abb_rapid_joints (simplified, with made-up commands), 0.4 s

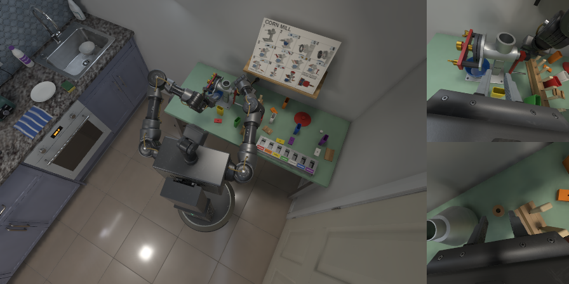R joints 96 -1 -123 42 -62 0 -15, 774 -180 92, 44 -22 -87, -45 -89 0, 46. L joints 111 14 -107 124 -70 -46 1, 576 48 229, 79 -25 -56, -30 -95 1, 28. Torso joints 748. Base. Camera -229 -244 1489, 35 15 -92, 29 -96 -5
T_ROB_R: MoveAbsJ [95.6,-0.8,-123.3,41.5,-61.9,-0.2,-15.5], v10, fine, tool0;
T_ROB_R: g_MoveTo 45.6;
T_ROB_L: MoveAbsJ [110.9,14.1,-107.3,123.6,-69.7,-45.5,1.4], v10, fine, tool0;
T_ROB_L: g_MoveTo 27.8;
Set_torso [748.4];
Set_base [0.0,0.0,0.0];

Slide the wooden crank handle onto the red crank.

T_ROB_R: MoveAbsJ [90.2,-4.5,-127.1,28.9,-58.4,3.9,-20.0], v150, fine, tool0;
T_ROB_L: MoveAbsJ [111.0,14.2,-107.3,123.7,-69.7,-45.6,1.5], v10, fine, tool0;
Set_base [0.1,0.0,0.0];
